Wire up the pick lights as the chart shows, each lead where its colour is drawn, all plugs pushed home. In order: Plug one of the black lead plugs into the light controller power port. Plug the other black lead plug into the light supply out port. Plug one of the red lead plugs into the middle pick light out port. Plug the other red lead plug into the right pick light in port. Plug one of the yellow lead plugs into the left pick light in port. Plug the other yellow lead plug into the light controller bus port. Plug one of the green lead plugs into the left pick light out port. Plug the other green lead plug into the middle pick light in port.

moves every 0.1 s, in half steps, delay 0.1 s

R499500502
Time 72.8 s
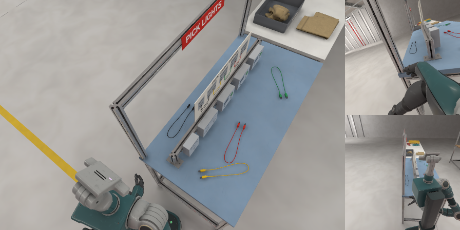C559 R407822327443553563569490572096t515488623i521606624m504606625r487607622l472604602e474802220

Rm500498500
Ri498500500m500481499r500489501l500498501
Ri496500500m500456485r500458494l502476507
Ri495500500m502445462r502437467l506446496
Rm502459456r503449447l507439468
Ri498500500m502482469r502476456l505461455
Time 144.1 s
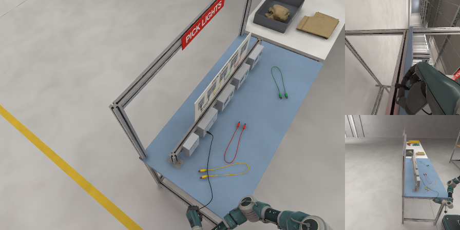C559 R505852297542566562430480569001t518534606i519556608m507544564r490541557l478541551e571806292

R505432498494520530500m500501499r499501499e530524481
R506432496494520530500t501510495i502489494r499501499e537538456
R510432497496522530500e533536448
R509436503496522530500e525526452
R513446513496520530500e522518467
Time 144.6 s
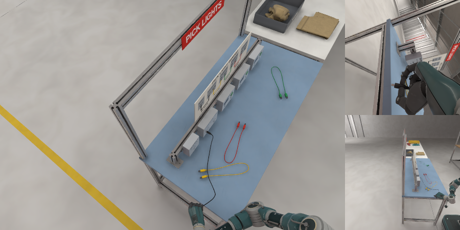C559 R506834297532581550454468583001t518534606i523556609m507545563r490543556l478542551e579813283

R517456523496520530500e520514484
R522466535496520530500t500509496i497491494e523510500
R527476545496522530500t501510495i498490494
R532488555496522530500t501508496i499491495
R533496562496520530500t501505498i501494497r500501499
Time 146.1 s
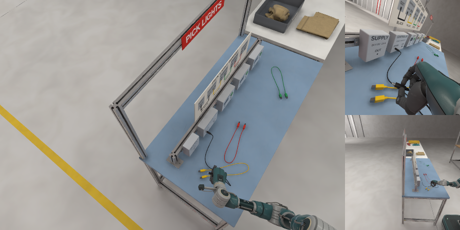C559 R528828345475592531535479591001t518534607i519556609m507545563r490543556l478542551e606818284

R498510578494520530500e488494517
R480516582496520530500t501506497i501493496e473490522
R461520582497518527500t501507496i501492495e455488525
R449522573497514522500t501508496i502492495e448482535
R447520560499512516500t501510495i502491494e452478536
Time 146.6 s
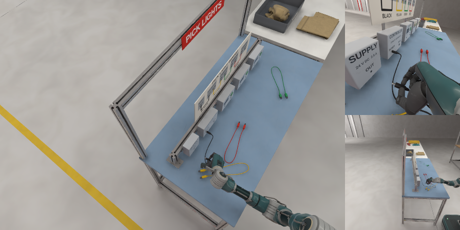C559 R522832365460586532553493585001t518534607i518556608m507545563r490543556l478542551e600817288

R454514548500510513500i502490494
R465510532499506510500
R476506521499504508500
R488502511
Rt501507496i502493495
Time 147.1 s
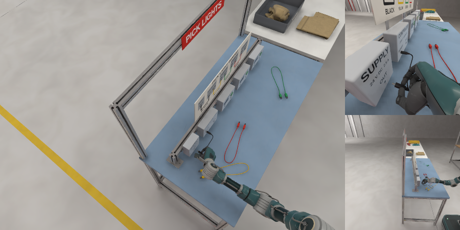C559 R512836376453582534559500581001t518534607i519556608m507545563r490543556l478542551e589812295

Rt500505498i501495497
hold
hold
hold
R496498501494500492500i501494496
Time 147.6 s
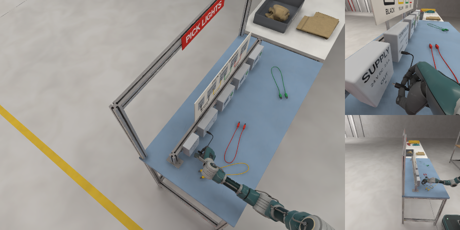C559 R512836376453582534559500581001t518534607i519556608m507545563r490543556l478542551e589812295

R492498504489500483500t501508496i502492495r500500501
R488498504489498483500t501510495i502490494
R490498505491500489500t501509496i502491495
R492498506494500492500r500500499
R492498506496500494500
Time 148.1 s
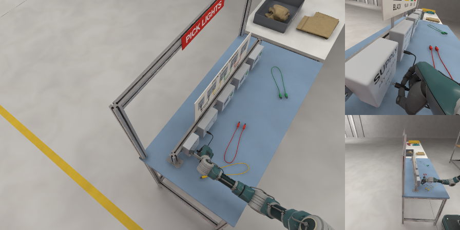C559 R510837378463589527559500581001t518534607i519556609m507545563r490543557l478542551e583808298

R492498504497500497500
R493498502
R496498501
R493498502500502500500
R491498501500504500500e489488513
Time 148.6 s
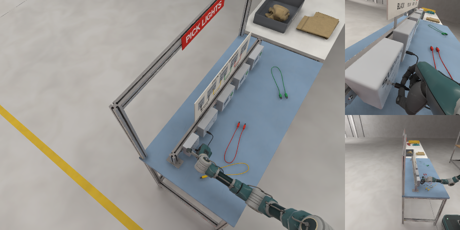C559 R508837379465590525559500581001t518534607i520556609m507545563r490543556l478542551e579806300

R489496502502504501500t502509495i501490493e490486516
R491496501502504501500t502511494i501488492e494490513
Rt503513493i502487491e494494506
Rt503515492i503485490
Rt503517491i501484488
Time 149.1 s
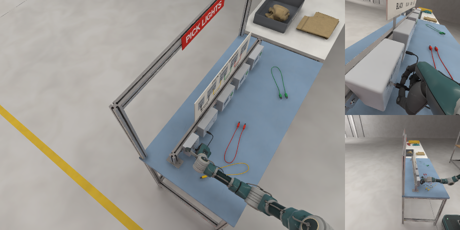C559 R507837380466590527561500579001t516534606i520556609m507545563r490543556l478542551e578804302

R496496499t504519489i503482487
hold
R498496499500498500500
R500496500499496497500t505520488i505481486
R499496502497492497500
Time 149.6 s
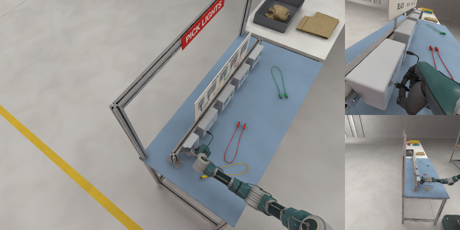C559 R507837380466590526561500580001t516534607i519556609m507545563r490543556l478542551e578804302

R499496502497490497500
R499494504498492495500
R497496503
R492496504500502500500
R490496505500504500500
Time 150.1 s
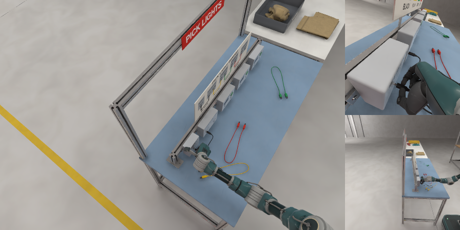C559 R507837380468592522556500583001t516534607i519556609m507545563r490543556l478542551e578803303

R488496504500504500500
R485496506502504501500
R485494506501504503500
R485494506501504503500
R483494507502504501500
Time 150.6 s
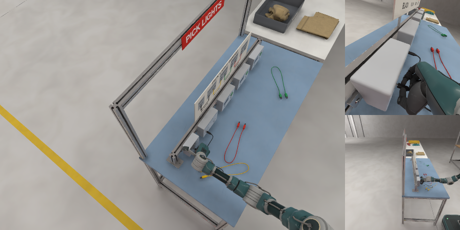C559 R506837381469592523559500580000t515535606i519555609m507545563r490543556l478542551e575802303

hold
hold
R490494503499500502500
hold
R496494501501496503500
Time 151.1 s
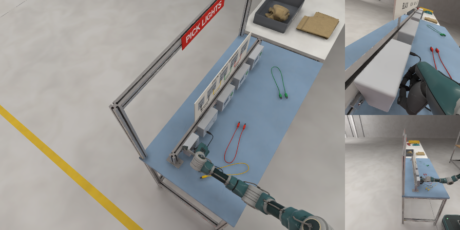C559 R505837381469592523561500579000t515535606i519556608m507545563r490543556l478542551e574801304

R499494497502494501500
R503494497500494500500
R506494494t503515492i503485490
R505494493502496501500t501505497i501495497
Rt499499500i500501500
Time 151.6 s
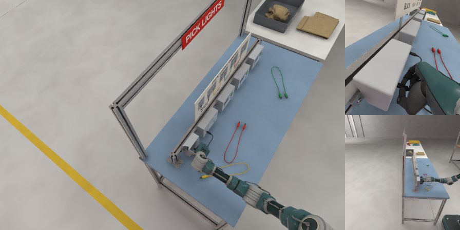C559 R506837381468592522557500582000t516535606i519556609m507545563r490543556l478542551e576802303

Rt499498500
Rt499497500i500502499
hold
Rt500494501i499507499m500500502r500499501l500499501
Rt501493501i499510500m500499506r500499502l500500503
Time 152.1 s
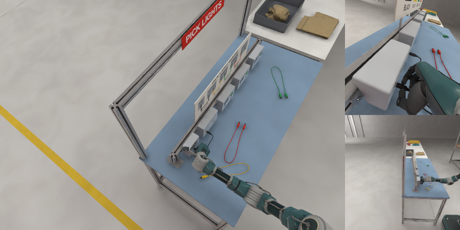C559 R506836380468592523557500582006t515531606i518559608m507545563r490543556l478542551e577803303

Rt501496500i499508500r500498506l500499503
Rt501499500m500500506r500499504l501498506
R503496497m499500506r500497504
R510484491t501500500r500498503l500500503
R518470485r500499503l500500502
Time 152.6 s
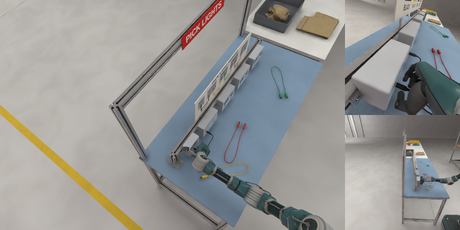C559 R507835380468592523557500582014t516527607i517567608m506544573r490539563l478539558e577803303

R529458478m500500501
R537452473
R547452463r500501501l501500501
R554454460499500502500r500501501
R549460462501500503500r500501501e542518494
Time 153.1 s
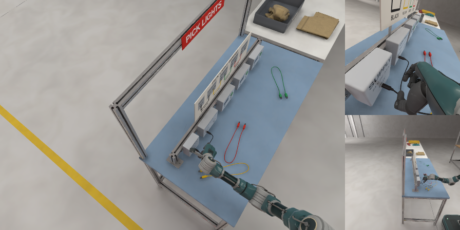C559 R517823372467592523557500582014t517527607i517568608m506544574r490540565l479539559e586808300

R538468471503500503500r500500501e535512495
R521480482503500503500r500500501e520508496
R509490493503502503500e510504497
R501498496501502503500
hold
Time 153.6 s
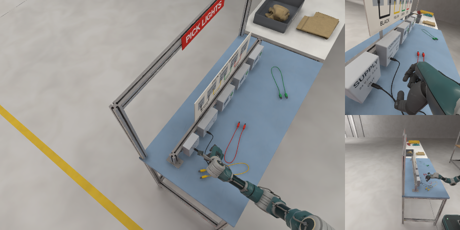C559 R523819369465590525558500582014t517527607i517568608m506544574r490540566l479539560e592810299

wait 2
Rt500500501i499501502
Rt501494508i498508510
Rt500480516i497522516
Rt500469516i499530513
Rt500470508i500525505
Rt498480500
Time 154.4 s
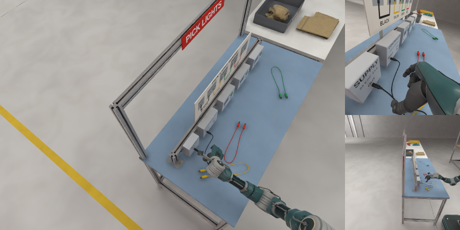C559 R523819369465590525558500582059t517497625i515599625m506544574r490540566l479539560e592810299

Ri501507499
Rt498496499
hold
hold
hold
R506498502499494496500t500511502i499495502
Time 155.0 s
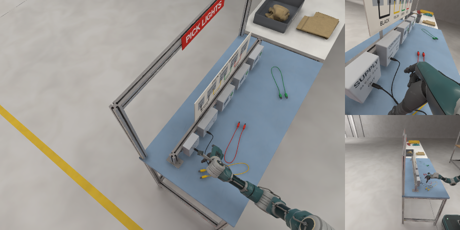C559 R523819369465590525558500582072t515488623i516606624m506544574r490540566l479539560e592810299

R510498508501488492500t500516502i499489502
R516498516500480487500t500515501i500489501
R524500523498472480500t500510500i500488500
R530500529499468478500t500509500i500489500
R533500533499468478500t500513500i500488500
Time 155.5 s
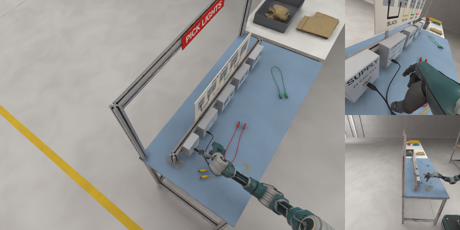C559 R528819374473595518539494592044t515507625i515589625m506544574r490540566l479539560e598808305

R535500533501468479500t500512500i500488500
R534500535502466477500t500510500i500489500
R535502533502466477500t500509500i500488500
R535500533503468478500t500508500i500495500e547474535
R533502533503468480500t500503500i500494500
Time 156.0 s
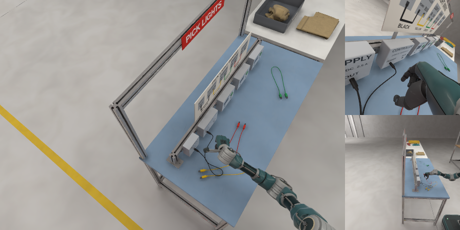C559 R537820384489599513508488599020t515523625i515572626m506544574r490540566l479539560e610803314

R533502533503468480500t500502499i500496499
R535502533505468479500t501511497i502486497m500500498r500501498l500500498
R535500533507468479500t500503499i500497499m500500501r500501500l500499500
R534500531507468479500t501509498i501493498m500500499r500500498l500500499
R534502531507468479500t499495501i498506501m500500502r500500501l500500501
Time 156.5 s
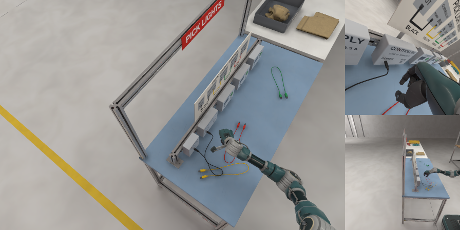C559 R547821393505598517476485596008t516530623i516563624m506543573r490541565l479539559e621796321

R536504531510468478500m500500501
R536502531510470478500i499506502
R534502531510470478500i500502501
R534502531512470479500
R536502531514470479500
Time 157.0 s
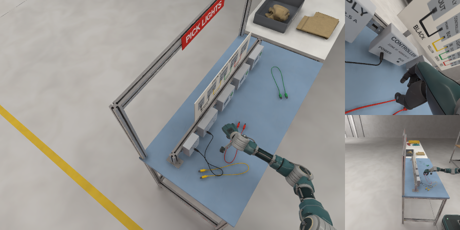C559 R556822403519594529446485583015t515526624i515568625m506543574r490541566l479539560e631788325

R536504530514470479500
R536502530516470478500e534464512
R536504530516472478500e532462511
R536504530516474478500
R536504530519474477500
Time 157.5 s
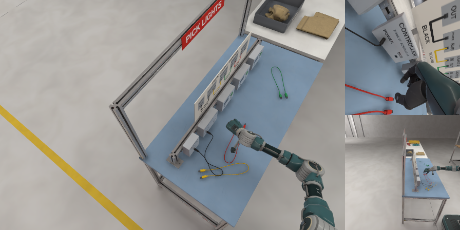C559 R566823413527584547424489564015t515526624i515568625m506543574r490541566l479539560e640778327

R536504530519474477500
R534504529520476477500
R533504526520478477500
R529504521520478477500
R520502515517484482500
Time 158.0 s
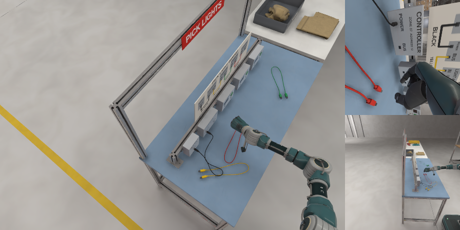C559 R575824421530567568410497543015t515526624i515568625m506543574r490541566l479539560e645773328

R513502506510490489500
R506498502506494494500
R503498499
R501498496500500500500
hold
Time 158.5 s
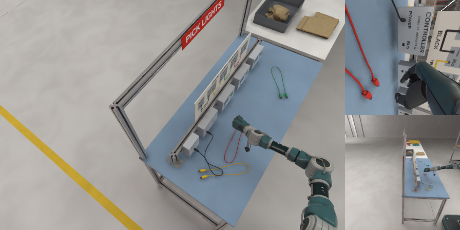C559 R577825423530562573408500539015t515526624i515568625m506543574r490541566l479539560e646772328

hold
R500510500t500501500i500499500
R499524502t500500501
R501542504503500499500
R502552507
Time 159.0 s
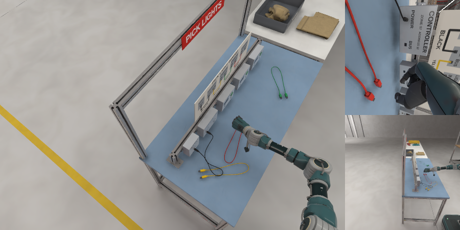C559 R577830424531561573408500539015t515526625i515568625m506543574r490541566l479539560e644776327

R501558504
R501556504502500501500
R502546501t500500499
R501532498
R501522496
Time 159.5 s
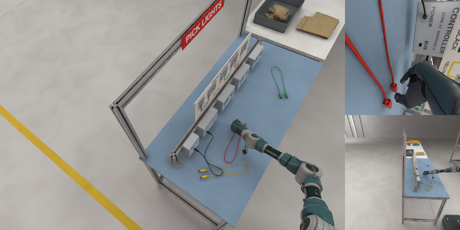C559 R577843426531561573408500539015t515526624i515568625m506543574r490541566l479539560e637785324

R501516496
R501510498
R499508496
hold
R501500496
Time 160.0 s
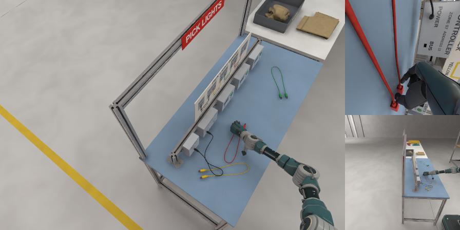C559 R577846426531560574408500539015t515526624i515568625m506543574r490541566l479539560e636787323

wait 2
R500500500
R499500502t501502501i500497500
Rt501504500i500495500
Rt501505500
Rt501506500i501494500
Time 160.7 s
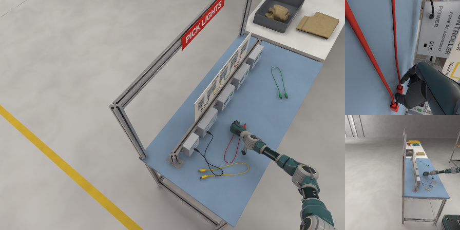C559 R577847426531560574408500539012t514527624i515565626m506543574r490541566l479539560e635787324

Ri501494500
Rt501504500i501493500
Rt501505500i501492500
Rt500505500i501492499
Rt500505500i501491499
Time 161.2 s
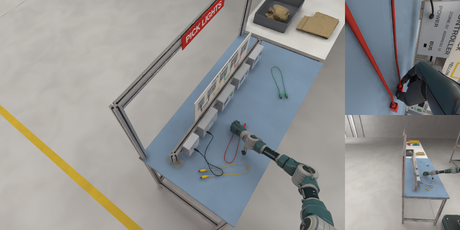C559 R577846426531560574408500539003t515533625i515559627m506543574r490541566l479539560e635787324

Rt501505498i502491497
Rt502512495i503484494m500500497r500500498l500500498
Rt502519492i504478490r500500497
R503500497t502520493m500500497l501500497
R502494494i503478491m500500497r500500497
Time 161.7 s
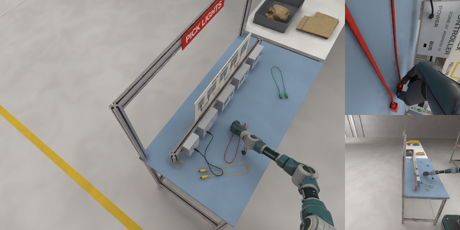C559 R577846427531560574408499539000t515535624i518557626m506543572r490541564l478539558e635787324

R503486492m500500497r500500497l501501498
R501464496t505519494m500500497l501500498
R501442498501500498500t505513496i501485494m500500497r500500497l500500498
R499436496502498494500t505509498i501490497m500500497l500500498
R500440494504494489500t504510497m500500497r500501497l500500498
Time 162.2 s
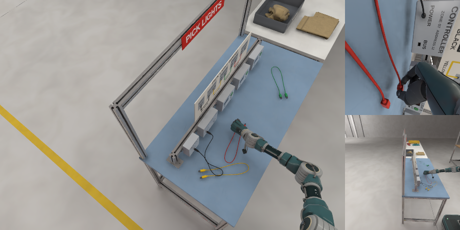C559 R577838426531560574408501539001t514534624i516556626m506544567r490540560l479540554e640780326

R500452494507490479500m500500497l500501498
R500468494510486472500r499501498l500501498
R501480492509484467500
R501490490509482467500t501510497m500501498r499501499l500501499
R499492491509482467500
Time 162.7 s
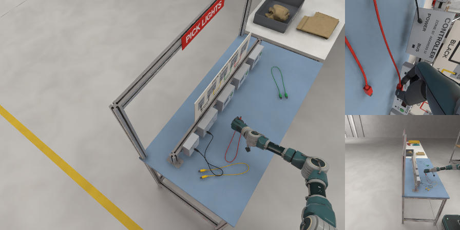C559 R577828425534547581406520528001t516534624i516557627m506544564r490541557l478541552e643772330

R499494491509482467500
R501492492509482467500
R501494490507482467500
R501494490507482467500
R501494490509482469500
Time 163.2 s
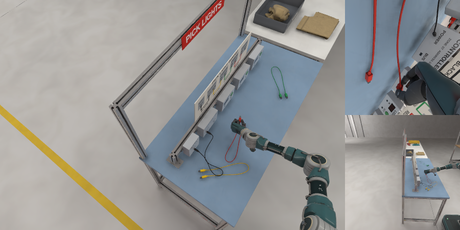C559 R577826424531529590413546515002t516534624i516557627m506545563r490542557l478542551e643768332

R501492492509480469500
R503492492507480467500
R503492491507482467500
R501494490507482468500
R501492492507480468500
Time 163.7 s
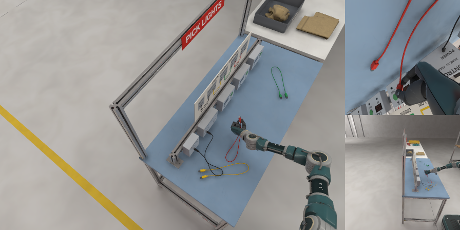C559 R576824423521514597428570505002t516534624i516557627m506545563r490542557l478542551e643764333

R503492492507480468500
R503492491507480468500
R505492491507478468500
R503492492507478468500
R503492492507480468500
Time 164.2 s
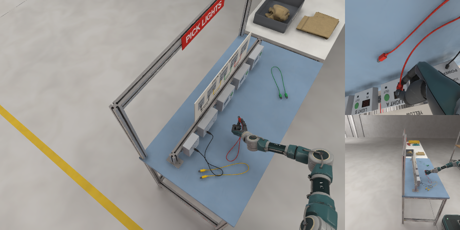C559 R576823421506505600449586499002t516534624i516557627m506545563r490542557l478542551e644760334

R503492492507480468500
R505492493507478468500
R505490493507476468500
R505490493507478468500
R503492492506478470500t500510497r500501499
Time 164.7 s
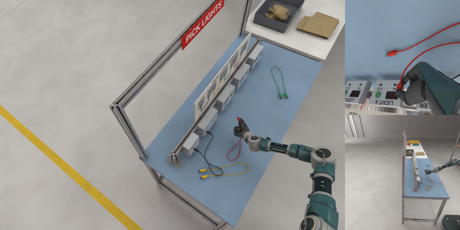C559 R576821420483499599480598497002t516534624i516557627m506545563r490542557l478542551e646755334

R502492494505478472500
R501494496505484479500
R501496496503490486500
R501498496501494492500
hold
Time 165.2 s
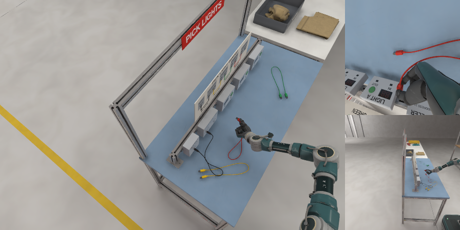C559 R576820419469500595500600500002t516534624i516557627m506545563r490543556l478542551e647753335

hold
hold
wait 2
R501496496
hold
hold
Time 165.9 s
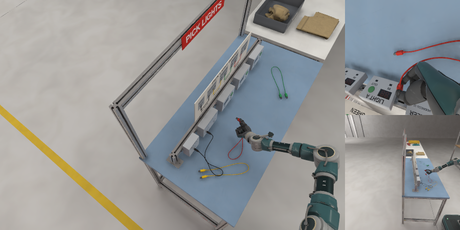C559 R576819419468500595500600500002t516534624i516557627m506545563r490543556l478542551e647753335

hold
B500499500
B500495500
B501490499
B501484499
Ri502487496 B502479498
